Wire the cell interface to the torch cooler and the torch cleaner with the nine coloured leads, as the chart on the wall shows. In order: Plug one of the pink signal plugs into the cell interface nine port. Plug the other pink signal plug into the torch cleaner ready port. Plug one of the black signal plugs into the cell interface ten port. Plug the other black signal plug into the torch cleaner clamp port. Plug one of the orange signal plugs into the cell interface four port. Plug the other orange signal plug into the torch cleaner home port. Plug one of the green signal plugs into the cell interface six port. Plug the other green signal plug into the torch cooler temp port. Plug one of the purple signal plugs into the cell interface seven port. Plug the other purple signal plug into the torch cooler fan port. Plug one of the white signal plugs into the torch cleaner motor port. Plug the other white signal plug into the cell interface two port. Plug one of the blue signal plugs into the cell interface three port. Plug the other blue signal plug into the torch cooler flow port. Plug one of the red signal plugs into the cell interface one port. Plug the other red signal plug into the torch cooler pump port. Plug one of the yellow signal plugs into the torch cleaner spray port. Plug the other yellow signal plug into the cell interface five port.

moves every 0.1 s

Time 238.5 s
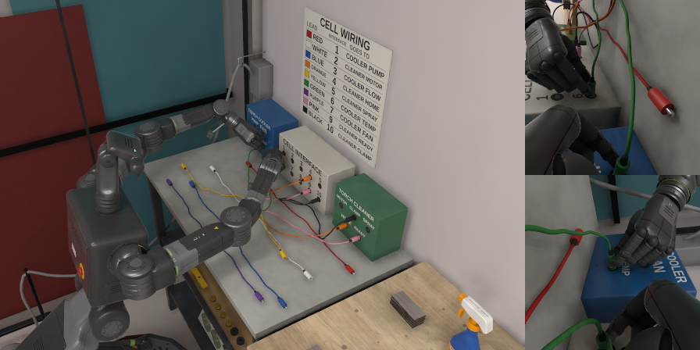C536 R518791663554566551452474584001t518535624i516558626m507545562r490544556l478542550e481765546 L499791698562572531455500589001t518465623i516442625m506455563r490457556l478458551e396759667

R510501499 L506500506
R509501501 L506500504
R505500500 L502500501e495496502
R500500498 L499500499
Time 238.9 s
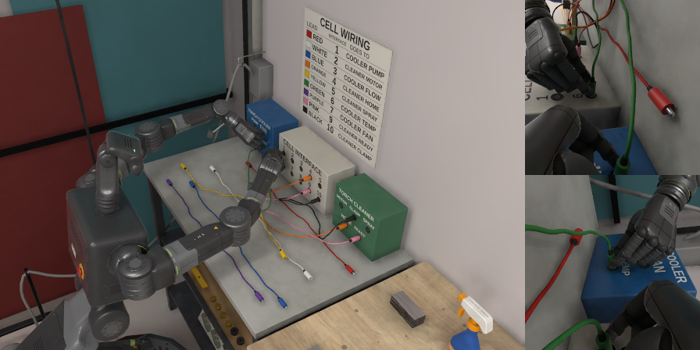C536 R518791663555566551453474584001t517535624i516558626m507545562r490544556l478542550e481765546 L499791698562572532455500589001t518465623i516442625m506455563r490457556l478458551e396759667

R498500497 L497499497
R496499497 L496499496
L497499496
R497498497 L497498496t502475489i505527487
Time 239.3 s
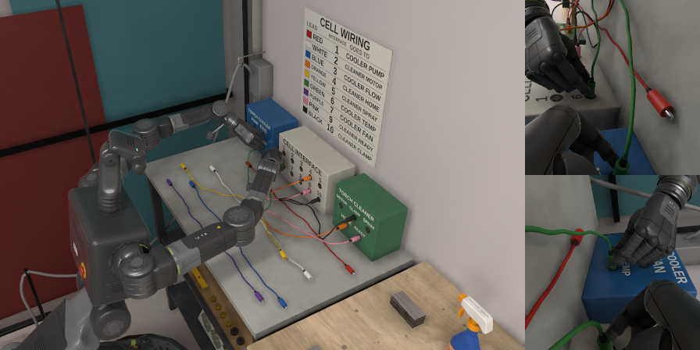C536 R518791663555566551453474585002t516535624i516558626m507545562r490544556l478542550e483763544 L498791698562571532454500589001t516465624i516442625m506455563r490457556l478458551e392758669

Rt502523491i504477490 Lt502479492i504523490
Rt501514495i502485495 Lt503476490i505526488
Rt502517494i503483494 Lt503473488i505528486
Rt501514495i502486495 Lt504471487i505530485
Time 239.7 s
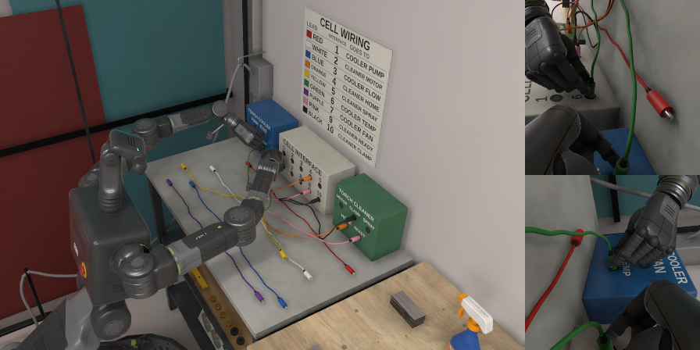C536 R518791663555566551453474585002t515535624i516559626m507545562r490544556l478542550e483762543 L498791698562571533454500589001t516465624i516442625m506455563r490457556l478458551e391758669

R499498498t501507498i501492498 L499498498t502485495i503516494
R502498500t501500500i500499500 L502498500t501500500i501500500
R503498501t500499500i500501500 L503498500t500501500i501499500
Rt500499500i500502500 Lt499502500i500499500
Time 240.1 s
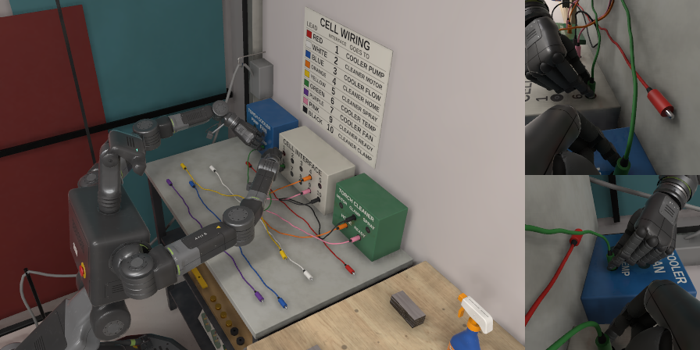C536 R518790663555566551453474584005t516532624i516559626m507545562r490544556l478542550e482763544 L498791698562571532454500589004t517467624i517440626m506455563r490457556l478458551e393758668

R500500499t499499499i500502499 Lt499502500i500499500
R498500497t499498500i499503500 L499499498t500503500i500498500
R496498495t499492500i499508500m500499504r500498504l501499503 L496498496t499508500i499490499m500501504r500502504l500500502
R494495493t499490500i499510500r500499504 L492495495t499509500i499490499l500501503
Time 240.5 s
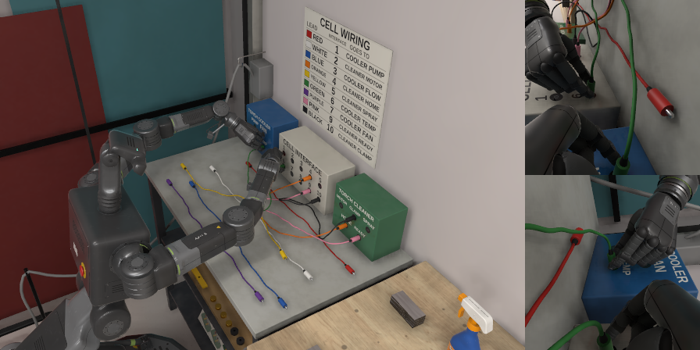C536 R518791663555566551453474585010t515529624i515563626m507545563r490543556l478541551e482763544 L499791698562571532454500589009t516471624i517437626m506456563r490457556l478458551e392758668

R490492491500503500500t500494500i500507499m499499508r500499504l501498506 L489492493500497500500t499506500m500501508r500502507l501502506
R487490487499507500500m499500505r500497504l500499503 L486490490500493500500i499497500m500501507r500500504
R486490482498510501500r500497504e505464487 L483489487500489500500m500500506r500500504l500500503
R486489474497511501500m500500502r500498504l500500502e508473481 L480487485500488500500m500499504r500500502l500500502e465485506
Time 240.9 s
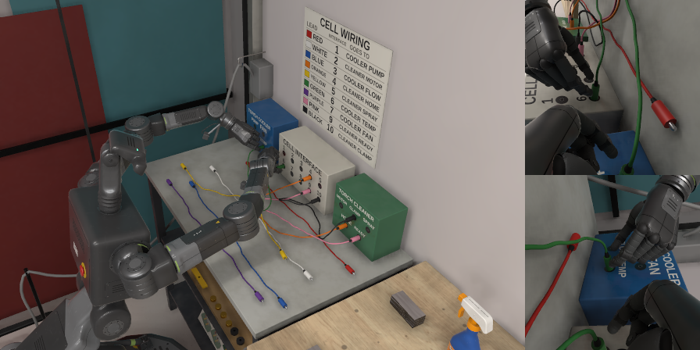C536 R515788660558566547458475587019t515523624i515570625m506544570r490540561l478540556e485753539 L495789696560571536449500586018t515477624i516429625m506457571r490459562l479460557e383755671

R487488467498512502500m500500502r500500502 L479487484500487500500m500499502r500500502l500500502e467484504
R490487458498514502500m500500502r500500502 L477487483500486500500r500500502e466482502
R492488451498515502500m500500502l500500502 L474489481500485500500e465483501
R495491446498515501500m500500502r500501502 L472491481500485499500r500501501l500501501e467483498
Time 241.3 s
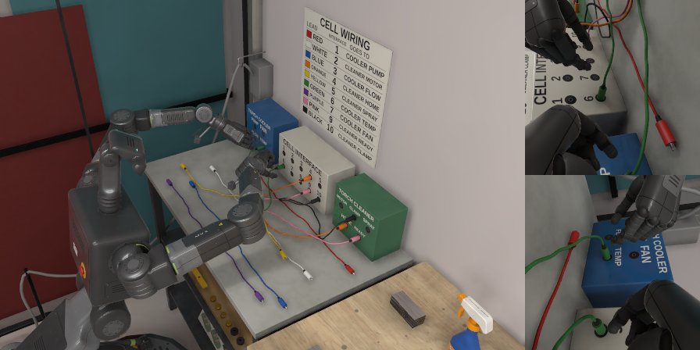C536 R510784645564569533475477594019t515523624i515571625m506543572r490539565l478540558e490747528 L485784690552571548433500574019t515477624i515429625m506456574r490459565l478460559e369749672

R496492443498515501500m500500502 L471493480500485499500r500501501
R498496442497515501500l501499501 L471495480500484500500
R499496443496515501500 L471496481499484501500
R499497444496515501500 L471497481499484501500
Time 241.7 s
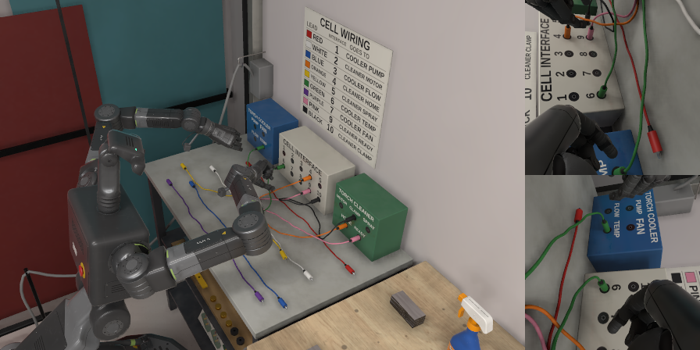C536 R509782623569570519494480598019t515523624i515571625m506543574r490540566l479539560e494743513 L473782683542571557419500559019t515477624i515429625m506456574r490460566l478461560e357744671

R499498443496515502500e503489469 L471497481500484500500e481507499
R499498455497512502500e502490476 L477497485500487500500e486507500
R500499475
hold
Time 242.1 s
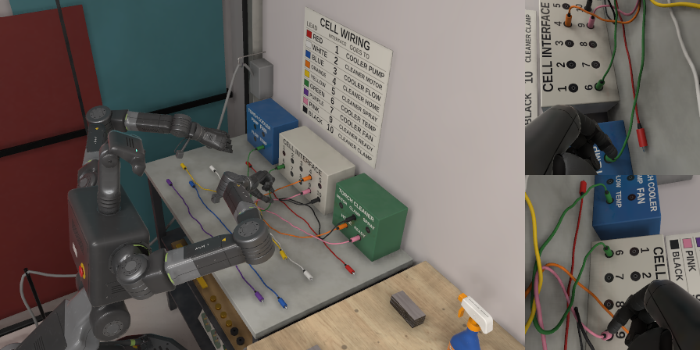C536 R508781606569572507509482598019t515523624i515571625m506543574r490540566l479539560e495740503 L464781679532571563411500545019t515477624i515429625m506456574r490460566l478461560e351745671

hold
hold
hold
hold
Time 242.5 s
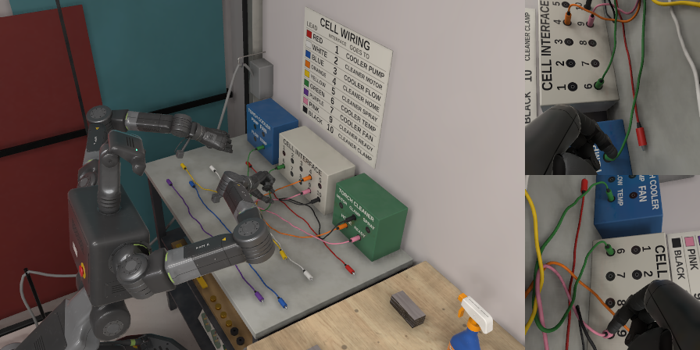C536 R509782606569572506509483598019t515523624i515571625m506543574r490540566l479539560e495740503 L464782679531571563411500545019t515477624i515429625m506456574r490460566l478461560e351745671

R500498497 L499497498
L499497498
hold
R500499498
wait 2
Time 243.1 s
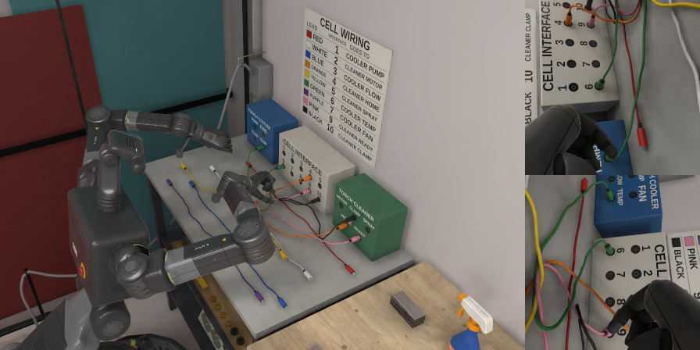C536 R509781605569572506509483598019t515523624i515571625m506543574r490540566l479539560e495740503 L464781679531571563411500545019t515477624i515429625m506456574r490460566l478461560e351745671

hold
R499500499 L499500499
Re499498501 Le501495499
R500500499e498496501 Le501491499
Re497493501 L500498498e502486498
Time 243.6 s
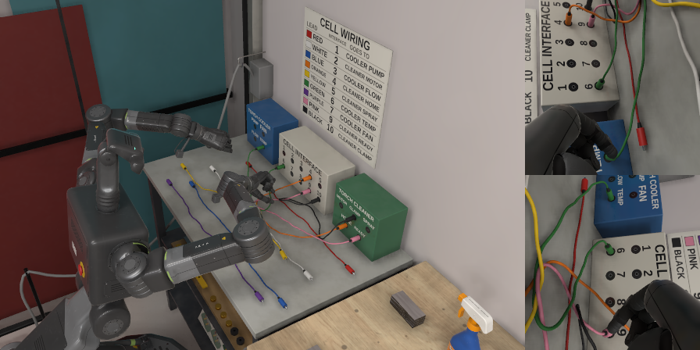C536 R509782606569572506509483598019t515523624i515571625m506543574r490540566l479539560e494739503 L464781679531571563411500545019t515477624i515429625m506456574r490460566l478461560e351744671

R500501498e497493501 L500500498e501486499
Re497492501 Le502485499
Re496490501 Le502481498
Re496490502 Le503480498
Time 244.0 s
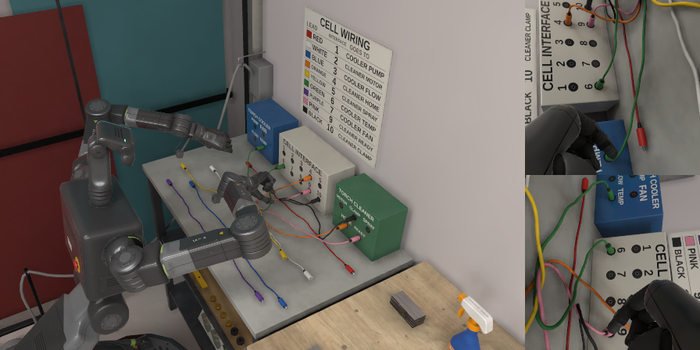C536 R509782605569572506509484598019t515523624i515571625m506543574r490540566l479539560e493736503 L464782679531571563411500545019t515477624i515429625m506456574r490460566l478461560e351738670

Re496490502 Le503481498
Re496491501 Le502483499
R499500498e496491501 Le503483499
Re495489502 Le504481498
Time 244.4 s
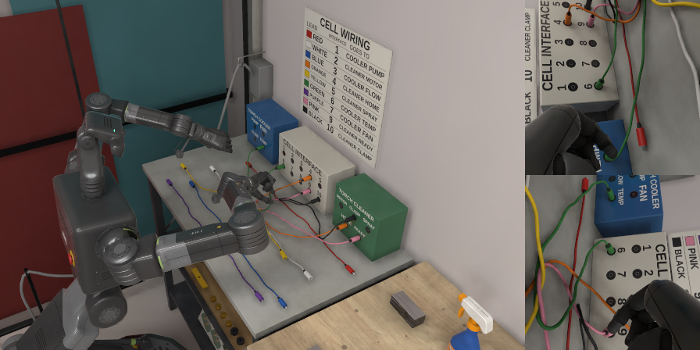C536 R509782605569572506509483598019t515523624i515571625m506543574r490540566l479539560e491732504 L464782679531571563411500545019t515477624i515429625m506456574r490460566l478461560e352731669

R499499499e495489502 L499499498e504482498
Re495490502 L499499499e504482498
R500498499e495490502 Le504483499
Re496491502 Le504486499
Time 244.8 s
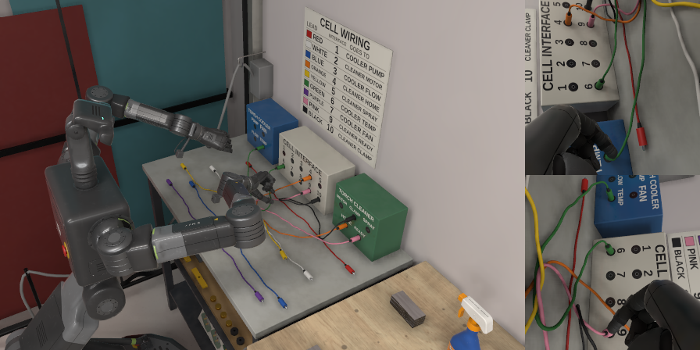C536 R509782606569572506509483598019t515523624i515571625m506543574r490540566l479539560e489728504 L464781679531571563411500545019t515477624i515429625m506456574r490460566l478461560e354724669

R500499498 L499498498
R500499498e498496501 Le502494499
R499498498e499496500
R499496499
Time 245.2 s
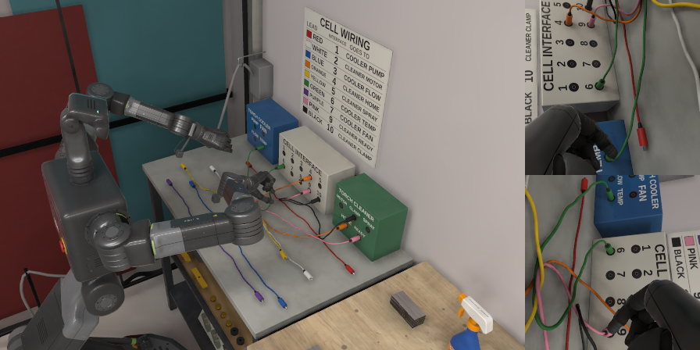C536 R509782605569572506509483598019t515523624i515571625m506543574r490540566l479539560e489726505 L464781679531571563411500545019t515477624i515429625m506456574r490460566l478461560e354721669

hold
hold
L500497499
hold
hold
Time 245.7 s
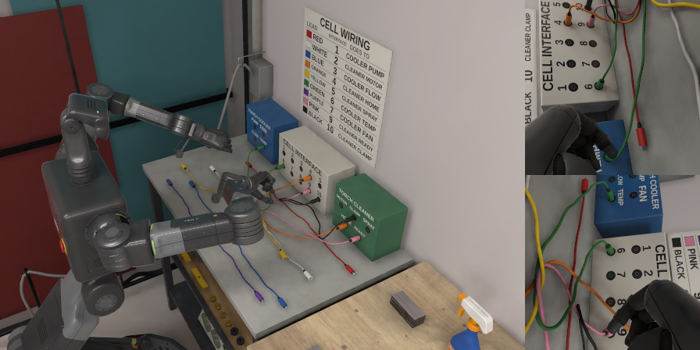C536 R509782606569572506509483598019t515523624i515571625m506543574r490540566l479539560e489725505 L464781679531571563411500545019t515477624i515429625m506456574r490460566l478461560e354721669

R501498480500505500500 L491499493501494500500
R503498460499511500500 L482499487501488500500
R503498445498514500500e504496469 L474499482501484500500
R501497443497515500500e503494469 L472496481501484499500
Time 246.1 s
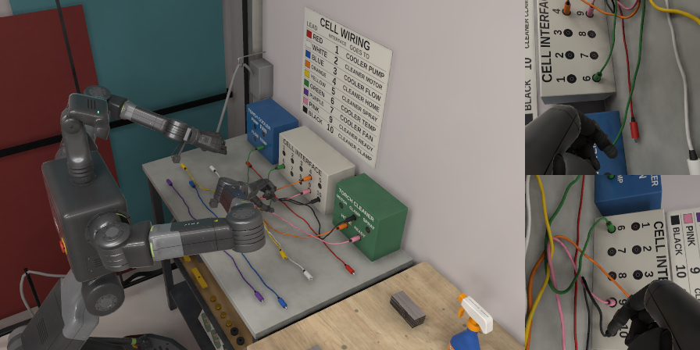C536 R509781591569572496522485596019t515523624i515571625m506543574r490540566l479539560e490725498 L457781675522571567405500531019t515477624i515429625m506456574r490460566l478461560e352723669

R500498442497515501500e501493471 L471497482500484500500
R500499443497515501500 L471499482500484500500
R500499443497515501500 L472499482500484500500
R500499442497515501500 L473499481500484500500e503500501
